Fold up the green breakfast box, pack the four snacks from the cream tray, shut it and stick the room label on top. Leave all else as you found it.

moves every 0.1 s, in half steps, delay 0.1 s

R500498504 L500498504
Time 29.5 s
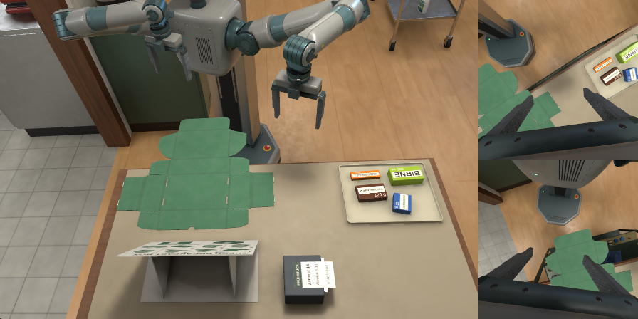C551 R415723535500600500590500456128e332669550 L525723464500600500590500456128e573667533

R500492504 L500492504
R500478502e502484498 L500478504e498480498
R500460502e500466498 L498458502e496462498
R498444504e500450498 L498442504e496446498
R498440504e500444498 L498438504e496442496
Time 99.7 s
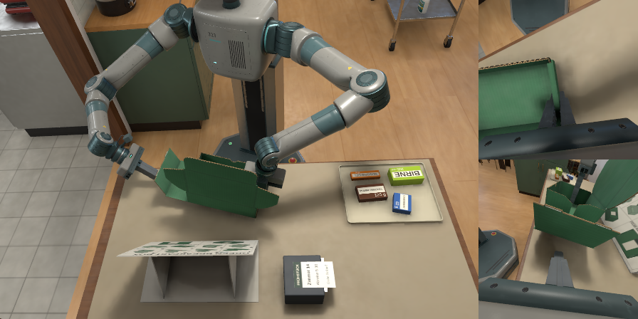C551 R406780451574564481487487402000e333741546 L490782429484599503596516477009e576689457

R555500488
R541498492
hold
hold
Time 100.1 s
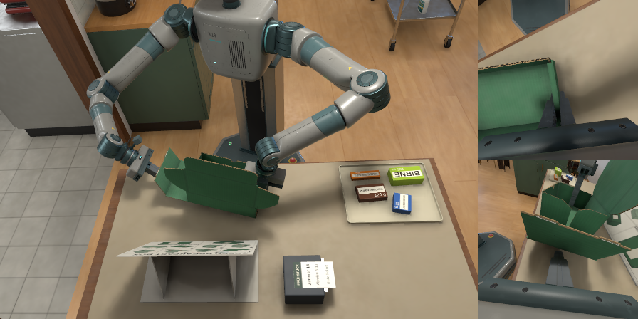C551 R414780449574564481487487402000e336743542 L490782429484599503596516476009e576689457

hold
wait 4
R499498504
hold
hold
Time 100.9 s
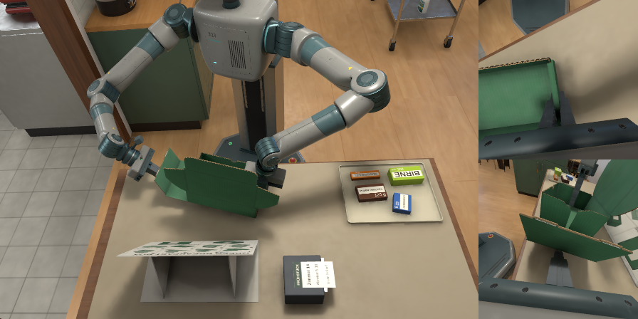C551 R415780449574564481487486402000e336743542 L490782429484599503596516477009e576689457

hold
R506492499490490501500 L501502504501500494500
R514484498479480505500 L499504504498500488500e468488487
R518476497463468510500 L499506504497500482500
R516474498453462513500e506494487 L501508504497500482500
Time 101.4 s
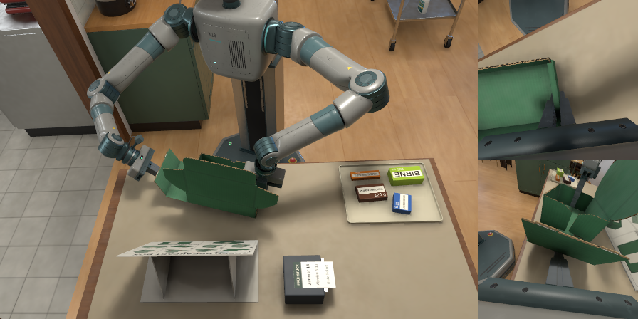C551 R416779449575564482491482402000e336743542 L490782429486599502596514477009e574688457

R518474497447456514500e508494485 L501508504499500480500
R520474497445454514500 L501510504499498480500
R522474497445452514500 L501510504500498484500
R522476497445452514500
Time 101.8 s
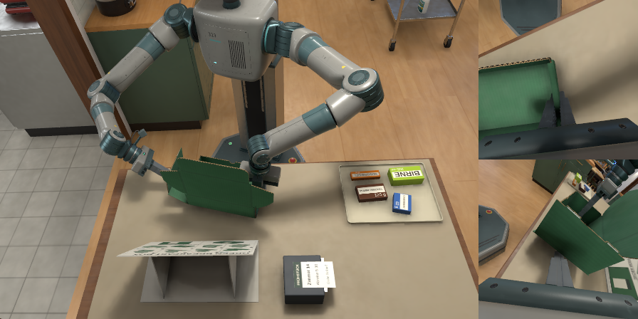C551 R418776448574564481515457411000e337742540 L490783429495600499597505476009e569686455

R526476496445452512500
R526478496447452512500
R526480496447454512500
R528482496445454514500
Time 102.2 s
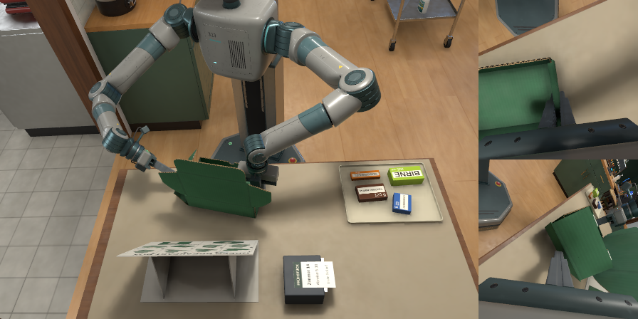C551 R422772448574564481537437431000e339742538 L490783429498600498597502476009e567685454

R532484495445454514500
R532486495449456514500
R524490496463468510500
R516494498
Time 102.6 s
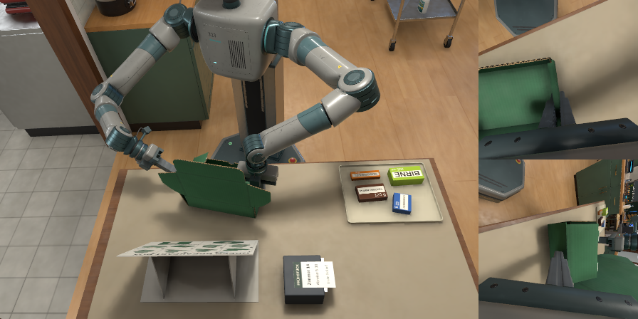C551 R426770447574565481558425469000e342743535 L490783429498600498597501476009e567685454

R508496499492492501500
hold
hold
R500498502
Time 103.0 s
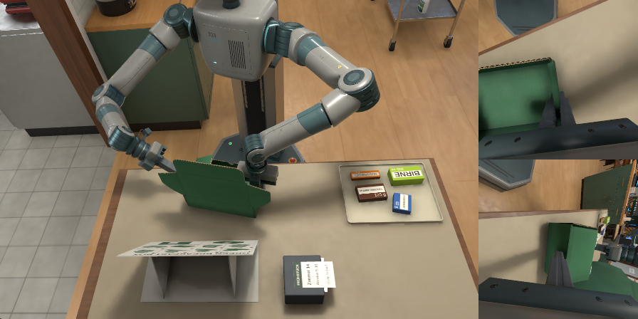C551 R428769446574565481562424481000e343743534 L490783429499600498597501476009e567685454

R498494502498500500500
R494488503496496501500
R492484503494496501500
hold
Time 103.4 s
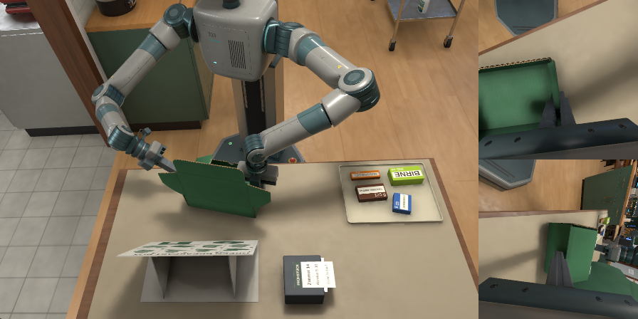C551 R428768446574565481562424482000e343743534 L490783429498600498597501476009e567685454

hold
hold
hold
R518488497500500500540
R533478493500500500540
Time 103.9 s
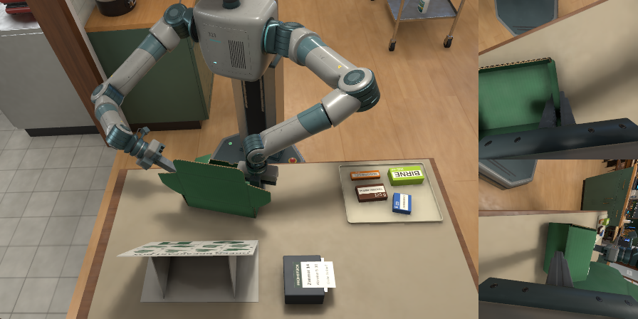C551 R427767446574564481562423484000e342743534 L490783429498600498597501476009e567685454

R549470489500498502540
R551474488503500510532
R543488492508500529500
R529502494514500553500
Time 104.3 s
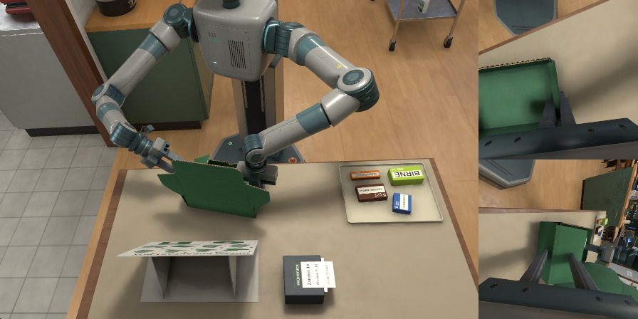C551 R433763445573565482564424484060e345740530 L490783429499600498597500476009e566685454

R520510497516500568500
R512516496517500576500
R510522499518500578500
R506530497519500576500
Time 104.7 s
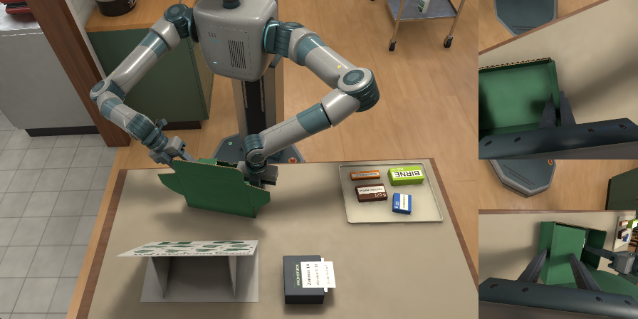C551 R437765444549587488584450479060e353725517 L490783429499600498597501476009e566685454

R499542496516500568500
R491558495514500556500
R481572495510500541500
R473576496506500525500
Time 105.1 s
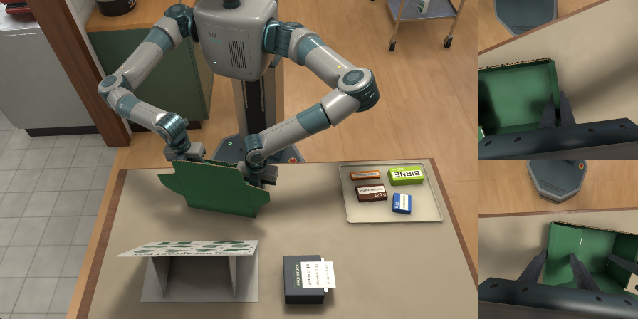C551 R438770443512599497596488476060e370712505 L490783429499600498597500476009e566684454

R475558498
R484534498
hold
hold
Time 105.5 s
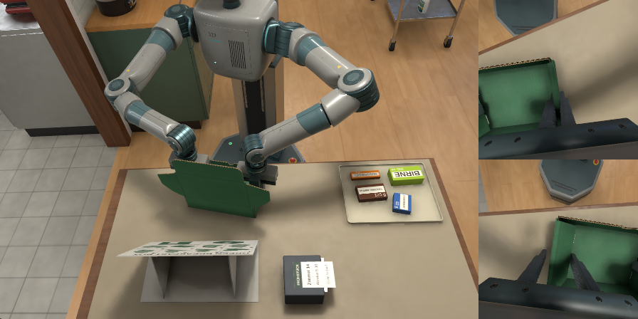C551 R435780443501600500597499476060e374714503 L490783429499600498597500476009e566684454

hold
hold
R488500504500502502460
R481500507500502502460
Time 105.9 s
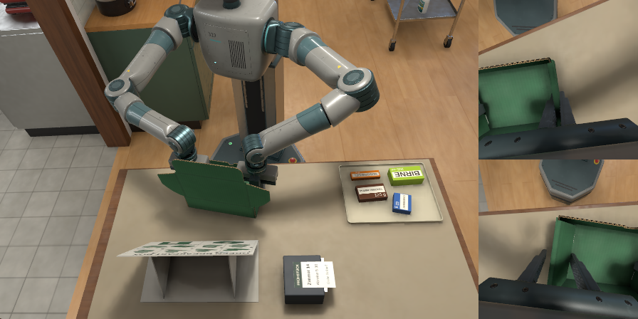C551 R434781442501600500597499476060e374715503 L490783429499600498597500476009e566684454

R481498507500500502460
R484496504500500500471
R488496504
hold
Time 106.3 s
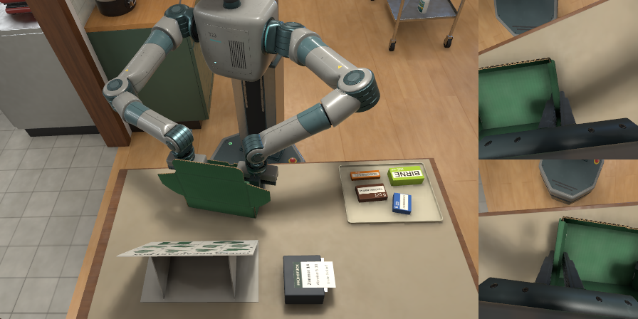C551 R432780443501600500597498476017e372715504 L490783429499600498597500476009e566684454

R502496502
R502496502500500500500
hold
hold
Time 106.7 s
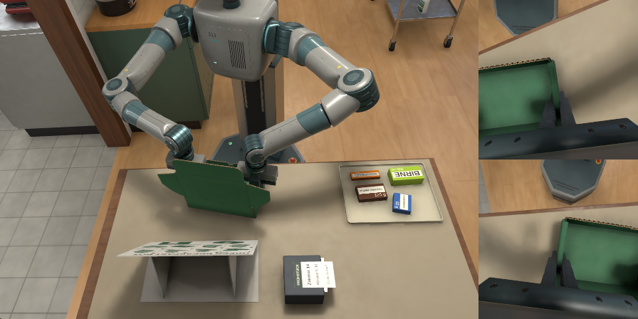C551 R431780443500600500597500476008e372714504 L490783429499600498597501476009e566685454

hold
R502498500500500498507
R502502500
R502506500
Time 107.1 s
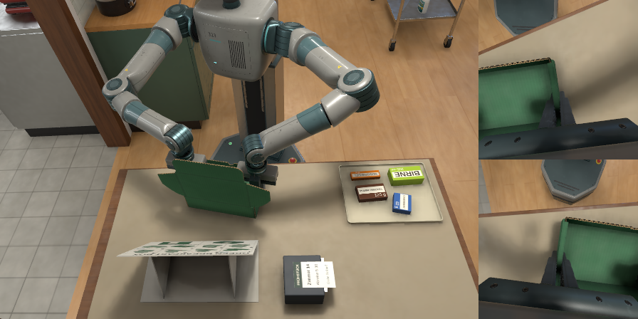C551 R431780443499600500597501476009e372714504 L490783429499600498597501476009e566685454

R502510502
R502514502
R502518502
R502524502
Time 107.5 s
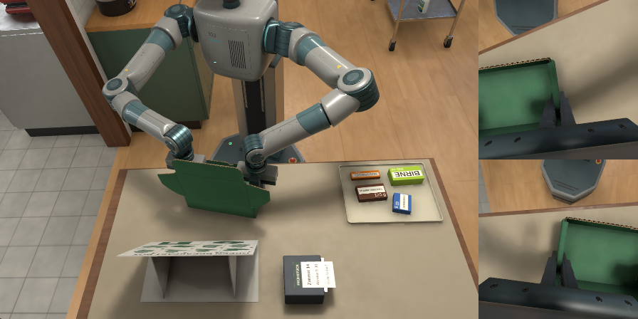C551 R431781443500600500597500476009e372714504 L490783429499600498597500476009e566685454

R502526502500500500507
R502526502
hold
hold
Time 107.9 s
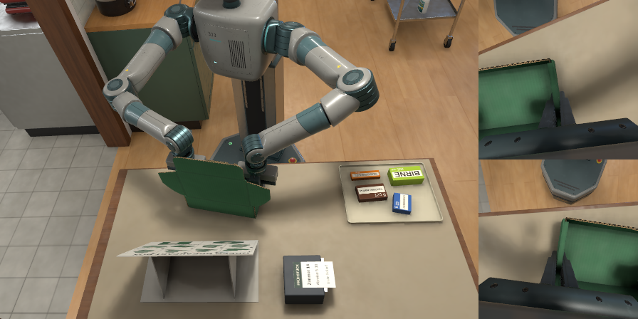C551 R431782443500600500597500476010e372715504 L490783429499600498597500476009e566685453

hold
hold
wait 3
R502512502 L501504504
R502500502e502494500 L501494504e491488495
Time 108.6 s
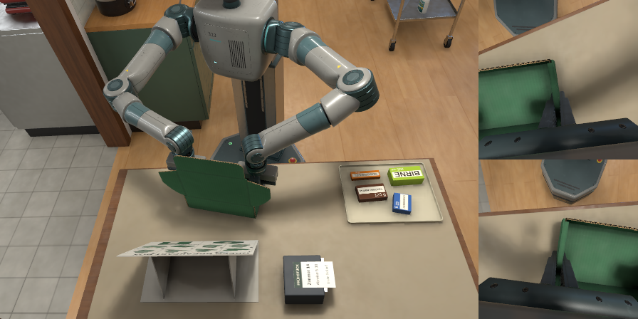C551 R431782443499600500597501476009e372715504 L490783429499600498597500476009e566685453

R502482502e502476500 L501474504e491470495
R502458502e502456500 L501452504e491450497
R500434502e502442500 L499430504502500500500e496442499
R499428504e502438500 L497426507e498442500
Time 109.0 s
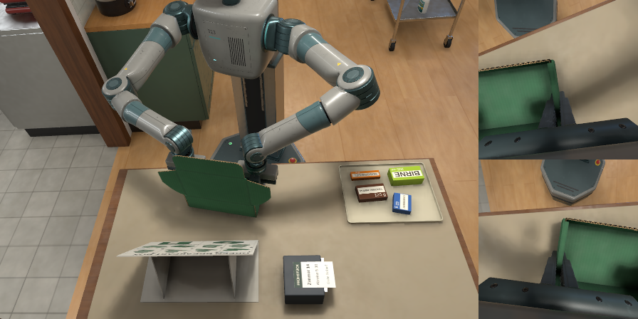C551 R432779443500600501597500476009e372712504 L490779428500600499597499476009e565681453

R501436504e502442500 L497432507e498446498
R500442502e504444499 L499440504e496448499
R500448502e504450499 L498446502e495452497
R500448502e504450499 L496448503e495450497
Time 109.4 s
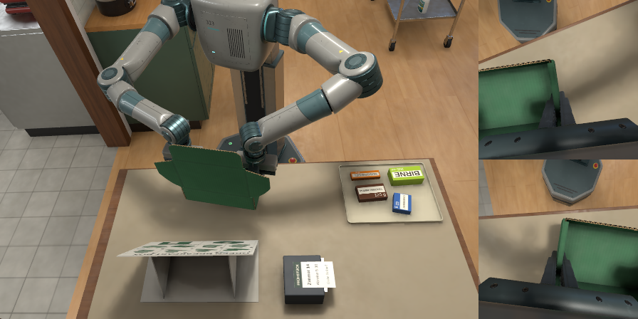C551 R432768443500600501597500476009e372702504 L490768429500600499597499476009e566671454

R500456502e504454499 L499454504e493454495
R500470502 L499468504e491468495
hold
hold
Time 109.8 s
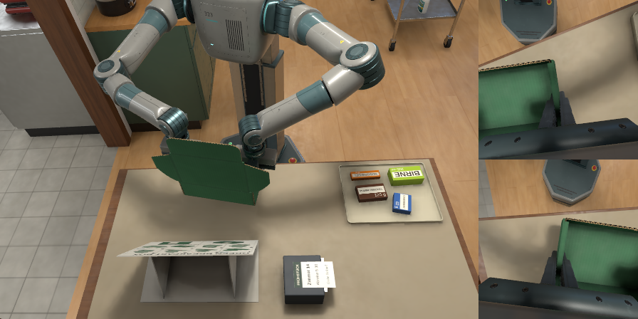C551 R432762443500600501597500476009e372694504 L490762429500600499597499476009e565663453

hold
hold
hold
hold
L497496505 B499505502
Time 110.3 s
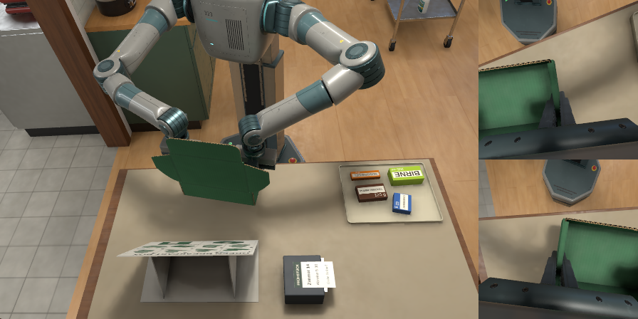C551 R432762443500600501597500476009e372694504 L490762429500600499597499476009e565662453

B498516506
B497529511
B495541516
B494551519
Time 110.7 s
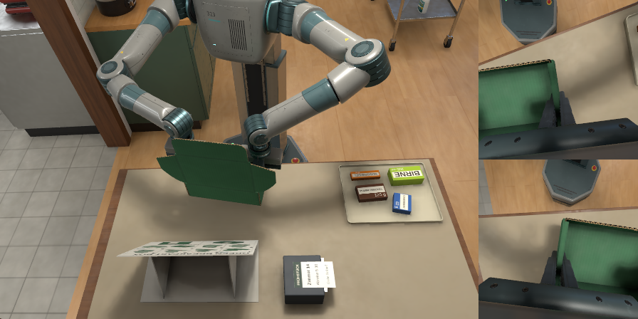C551 R439762441501600500597499478009e380694500 L497761427501600499598499478009e573662453

B493557522
B492559523
B492558523
B493554521
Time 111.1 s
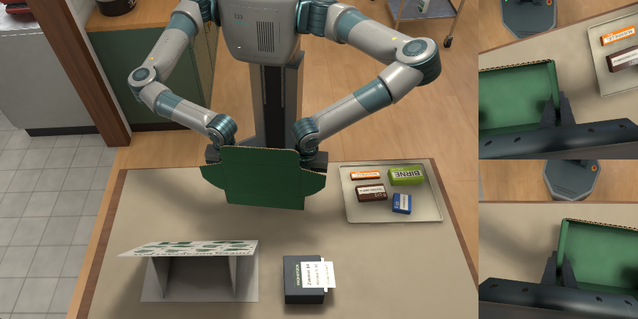C551 R468762432500600501599500483009e408694488 L527762422500600499599500483009e605662453

B494546518
B495537514
B497525510
B499512505
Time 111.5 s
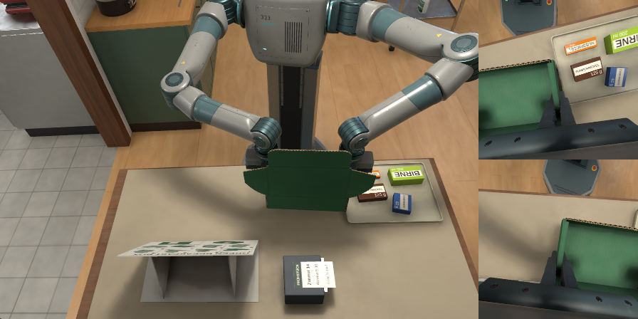C551 R501762426500600501599500489009e433694478 L561762419500600499599500489009e631662454

hold
hold
hold
hold
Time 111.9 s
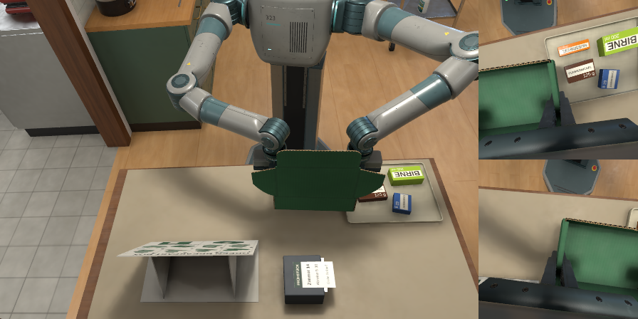C551 R504762425500600501600500490009e437694477 L564762419501600499600499490009e635662454

hold
R504498502
L496496504
hold
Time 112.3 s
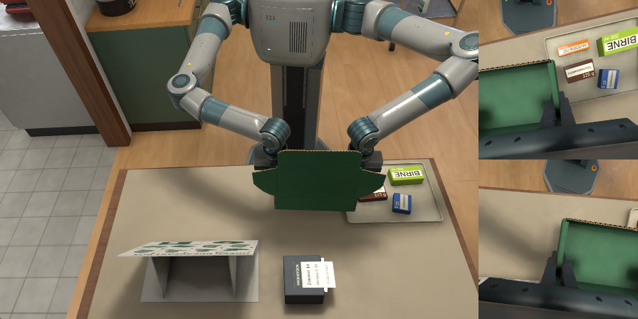C551 R505762425500600501600500490009e438694477 L565762419500600499600500490009e636662454

hold
hold
hold
R476512508500504500490 L476512500500504500500
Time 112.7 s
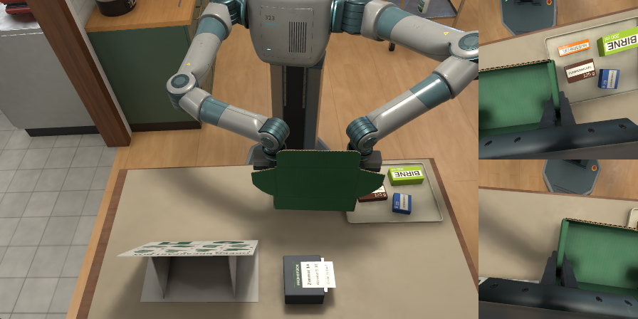C551 R505762425500600501599500490009e437694477 L564762419501600499600499490009e635662454

R452524514500506500500 L452526498500506500500
R432536518500510500500 L430538498500510500500
R426540518500510500500 L422540496500510500500
R426540518500510500500 L422540496500510500500
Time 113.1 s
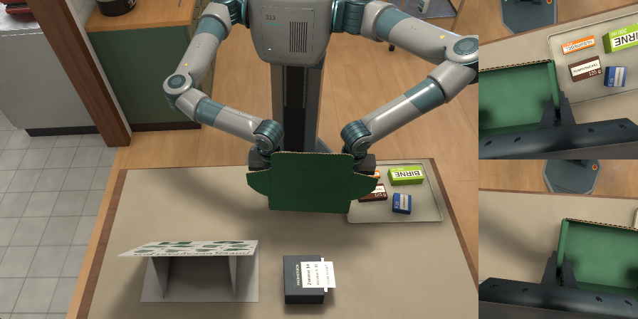C551 R500765426500600501599500487009e432696479 L559765418500600499599500487009e630664451

R428540520498512502500 L424542496500510500500
R430540520498512502500 L426542498498510500500e422526468
R430540520498512500500 L424542498498510500500e418526470
R428540518500510500500 L424542498500510500500e416528472
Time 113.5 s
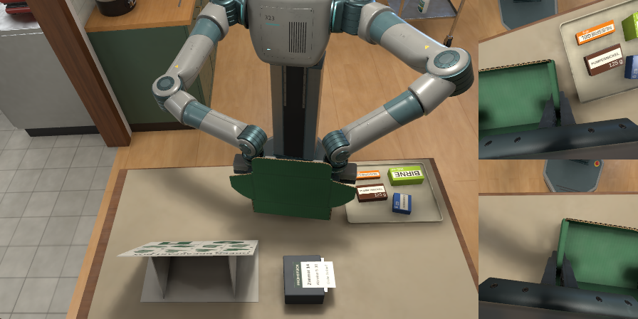C551 R489771428500600501598500482009e423699483 L548771417500600499598499482009e619668445

R430540518500510500500 L426542498500510500500
R450540514 L446542498
R472538508 L470538500
R490524504 L490526502
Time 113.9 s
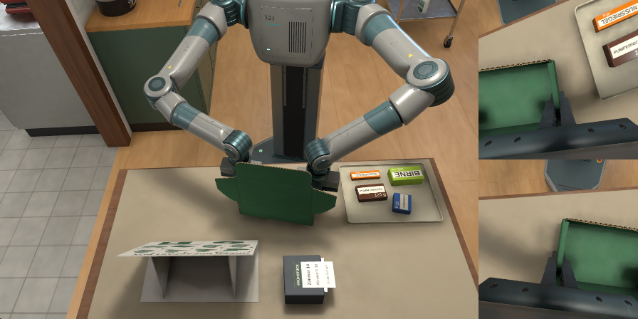C551 R477779431501600501597500476009e415703489 L535780417500600499597499476009e607672441

R500512502
hold
L500502502
hold
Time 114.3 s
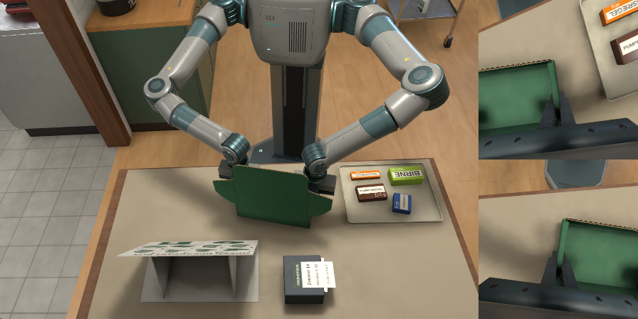C551 R476782431500600500597500475009e414705489 L534783416500600499597500475009e605674441

hold
Le496516498
Le510536500
Re504502498 Le518556502
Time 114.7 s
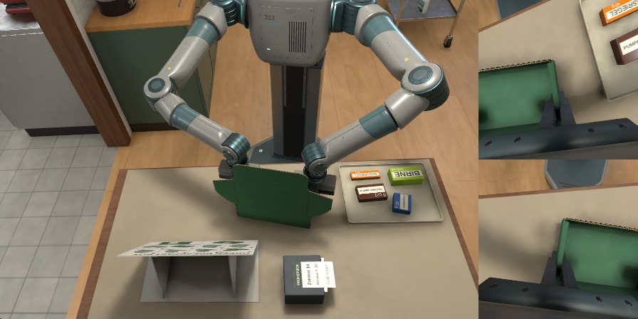C551 R476782431500600500597500475009e414705489 L534783416500600498597499475009e605674441

R500500504e504502498 Le522568502
Re504506498 Le518574506
Le518576506
Le518574508
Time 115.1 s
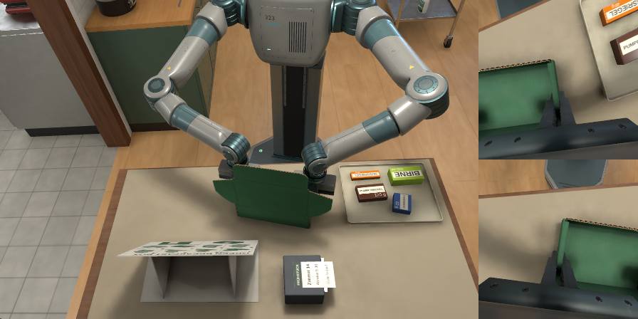C551 R476782431500600500597500475009e414705489 L534783416500600498597499475009e609683441

Le508562506
hold
hold
hold
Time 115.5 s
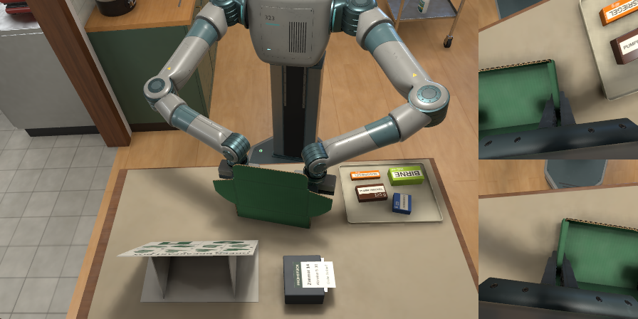C551 R476782431500600500597500475009e414705490 L534783416500600498597499475009e612692443

hold
R500498502500500500500 L500498502500500500500
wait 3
R500498502500500500540 L500498502500500500540
R500498502500500500540 L500498502500500500540
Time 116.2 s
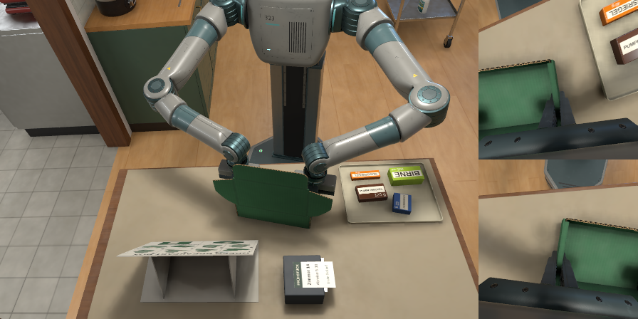C551 R476782432500600500597500475009e414705490 L534783416500600498597500475009e613693443

R500498502500500500530 L500498502500500500540
L500498502500500500536
R498498502
hold
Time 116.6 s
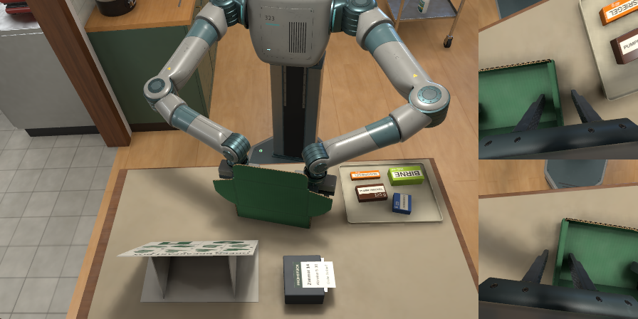C551 R476782431500600500597500475051e414705489 L534783416500600498597500475080e613693443

R498496502 L498494502
R500464506502500500500 L498464504502500498500
R502424508 L498422504
R502388510502502498500 L500384506
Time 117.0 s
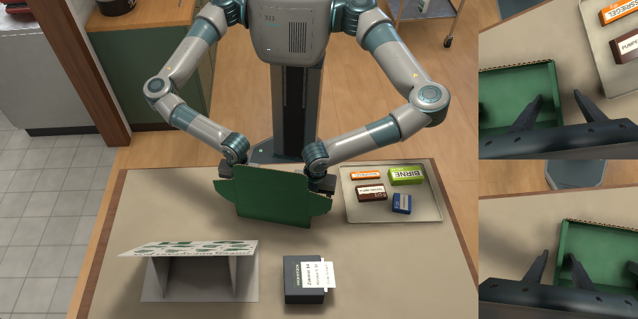C551 R476780432500600500597500475051e414705489 L534781416500600499597500475081e613692443

R500372512502506496500 L504368506502500500500
R490382514504520490500 L528382500504500500500
R478400516508536482500 L560408492
R468430514512552476500 L596444484
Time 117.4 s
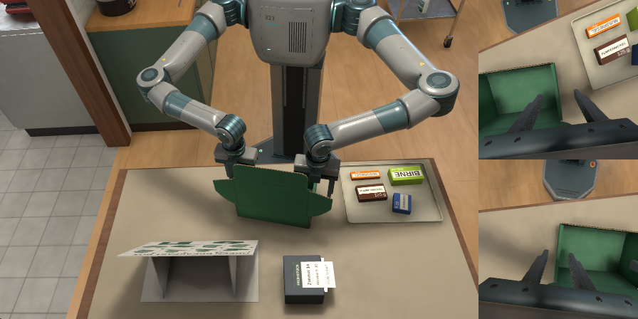C551 R475761433503600501595497469051e411695489 L536761416500600500597500475081e615683443

R464454512514560472500 L618470479502496500500e586486534
R464468512514562470500 L626488483500480500500e592494540
R462476512514564470500 L624496491500460498500e590494544
R460478510514564470500 L604498501500444498500
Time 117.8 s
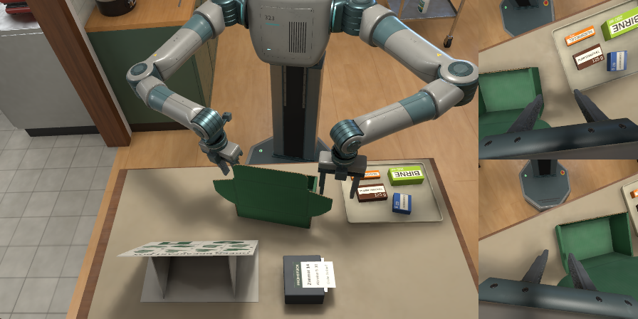C551 R471754435517598505582488444051e402694495 L552756413500600501598500478081e629679448

R460480510514564470500 L580498512500434498500
R458478506512564470500 L558496518500428498500
R460480506512564470500 L544498522500426498500
R458478506512564470500 L536498524500426498500
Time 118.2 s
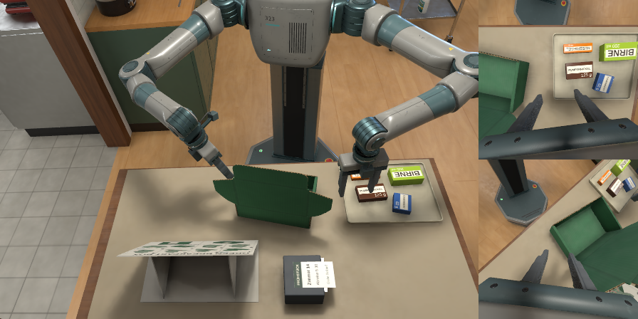C551 R464750436536593502550482415051e393697504 L567756415500600501599500517081e641679455

R460476506514564468500 L530498524500426500500
R458476506512564468500 L528498526500426500500
R460476504512562470500 L528498526500424500500e522498516
R468484504510548476500 L528498526500426500500e524494518
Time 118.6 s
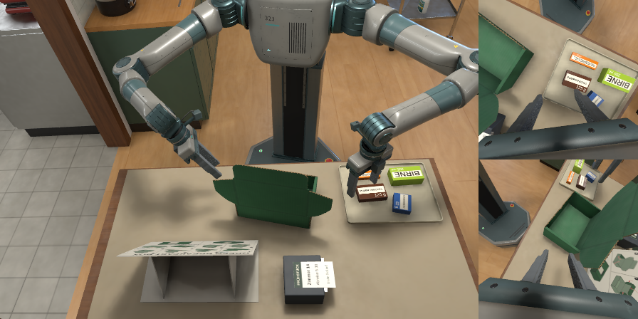C551 R457747436551586492513483402051e384701515 L573756418500600501583500555081e646680458

R482488502 L528498524500426500500
L530500526500426500500
L530502524500426500500
L532514526500426500500
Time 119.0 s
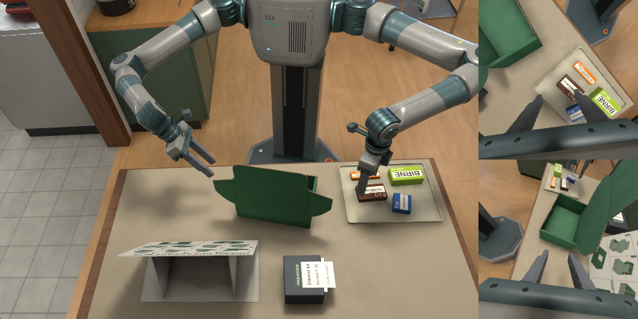C551 R454745437556582486496486401051e380702522 L577756422500600500553499585081e651679462

L532528528500426500500
L534556530500426498500
L536582532500426498500
L528574526500444500500
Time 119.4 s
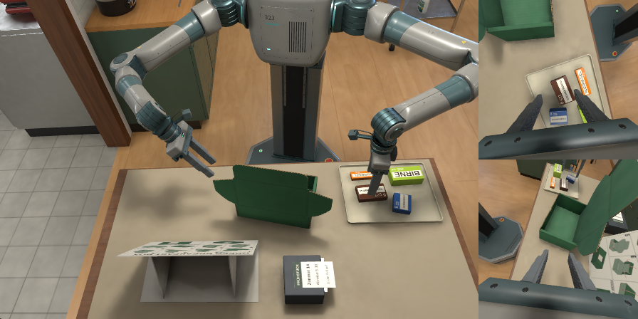C551 R454745436556582486496486401051e380702522 L582760425500600500520499598081e656681466

L518548518500466500500
hold
L502504504
hold
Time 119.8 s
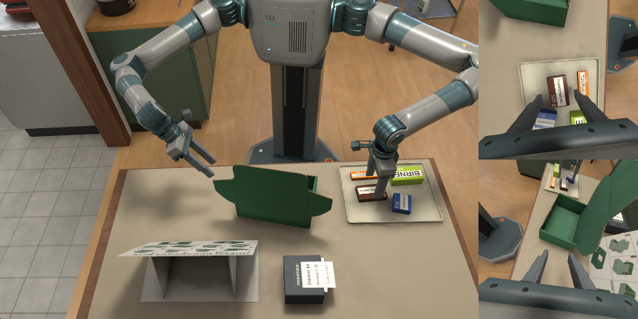C551 R454745436556582486496486401051e380702522 L585770428500600501495499600081e658686468

hold
hold
L500520504e494502494
L502544504500502500500
L502558504
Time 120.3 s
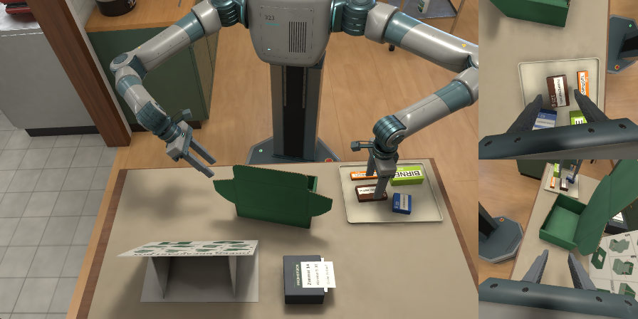C551 R454745436556582486496486401051e380702522 L585770428500600501494499600081e658686468

L502558502
L500540502
hold
L500506502
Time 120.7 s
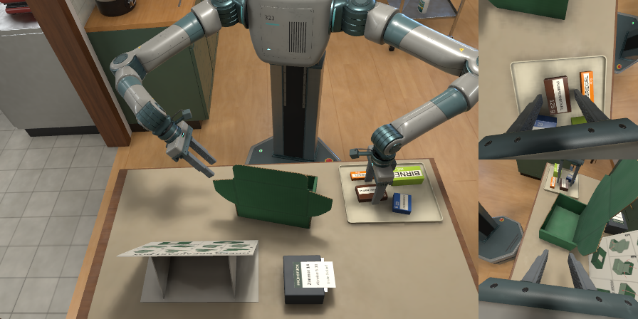C551 R454745436556582486496486401051e380702522 L586780429501600501495499600081e657689468

hold
hold
hold
L498498502500500500469
hold
